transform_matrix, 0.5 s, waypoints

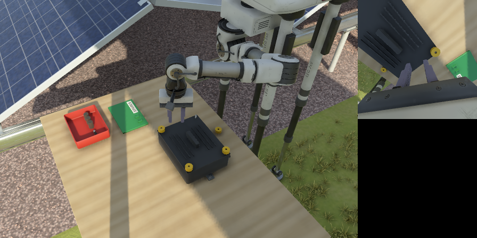R 633 202 118, 0 0 -100, 87 -49 0, 32. Base. Camera 1036 902 914, -36 -61 -70, -86 51 0
matrix: 0.493 0.870 0.003 0.633 0.870 -0.493 0.002 0.202 0.003 0.002 -1.000 0.118; gripper: 0.032
base: 0.000 0.000 0.000

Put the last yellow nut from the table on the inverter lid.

matrix: -0.522 0.853 0.000 0.532 0.853 0.522 0.001 0.228 0.001 0.000 -1.000 0.118
base: -0.001 0.000 0.000
